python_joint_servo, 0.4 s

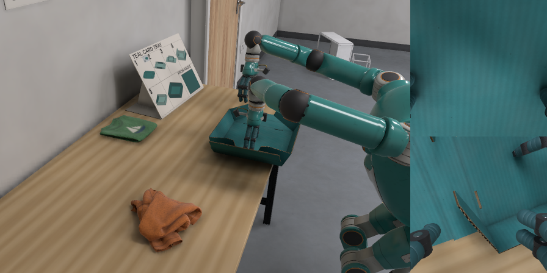R joints 114 59 -54 67 99 -104 -35, 622 -201 916, -5 23 -97, 30 93 20, 80, tips 0 -49 145, 12 48 147, -12 48 146. L joints 133 39 -96 80 -72 78 -26, 559 3 817, 0 0 -100, -3 -100 0, 126, tips 0 75 146, 12 -74 147, -12 -75 147. Torso joints 323. Base. Camera 383 1286 1548, 24 -84 -48, -96 -29 3
right.servo_j([1.984, 1.025, -0.942, 1.168, 1.720, -1.811, -0.619])
right.gripper.move(0.080)
right.move_thumb(0.000, -0.049, 0.145)
right.move_index(0.012, 0.048, 0.147)
right.move_middle(-0.012, 0.048, 0.146)
left.servo_j([2.329, 0.680, -1.675, 1.391, -1.256, 1.355, -0.450])
left.gripper.move(0.126)
left.move_thumb(0.000, 0.075, 0.146)
left.move_index(0.012, -0.074, 0.147)
left.move_middle(-0.012, -0.075, 0.147)
torso.move(0.323)
base.move(0.000, 0.000, 0.000)

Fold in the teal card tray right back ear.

right.servo_j([1.882, 1.117, -0.842, 1.235, 1.855, -1.739, -0.427])
right.gripper.move(0.086)
right.move_thumb(0.000, -0.052, 0.145)
right.move_index(0.012, 0.052, 0.147)
right.move_middle(-0.012, 0.051, 0.146)
left.servo_j([2.323, 0.679, -1.679, 1.390, -1.258, 1.351, -0.452])
left.move_thumb(0.000, 0.072, 0.146)
left.move_index(0.012, -0.071, 0.147)
left.move_middle(-0.012, -0.074, 0.147)
